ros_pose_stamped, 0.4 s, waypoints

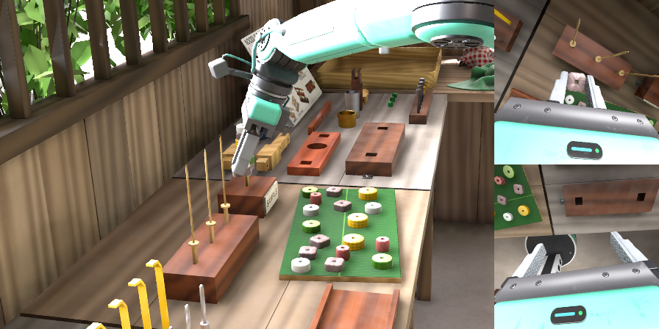R 471 -381 310, 0 0 -100, 0 -100 0, 110. L 707 206 221, 40 6 -92, 22 -98 3, 30. Camera 476 1330 608, 18 -93 -32, -98 -17 -6
right_pose: {position: {x: 0.4714, y: -0.3811, z: 0.3096}, orientation: {x: 1.000, y: 0.000, z: -0.001, w: 0.000}}
right_gripper: {position: 0.1100}
left_pose: {position: {x: 0.7068, y: 0.2060, z: 0.2211}, orientation: {x: -0.973, y: -0.110, z: -0.205, w: 0.005}}
left_gripper: {position: 0.0298}

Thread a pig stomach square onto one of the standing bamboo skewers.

right_pose: {position: {x: 0.4715, y: -0.3812, z: 0.3096}, orientation: {x: 1.000, y: 0.000, z: -0.001, w: 0.000}}
left_pose: {position: {x: 0.7432, y: 0.2370, z: 0.2499}, orientation: {x: -0.969, y: 0.024, z: -0.246, w: -0.015}}
left_gripper: {position: 0.0277}
